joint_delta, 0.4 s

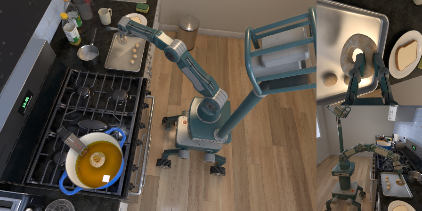R joints 29 51 48 -16 52 142, 664 -412 1020, 32 -43 -85, 18 -85 50, 12. Base. Camera 299 620 2052, 4 -45 -89, -99 -13 2

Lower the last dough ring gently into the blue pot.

R490477533496490498499 B500500500
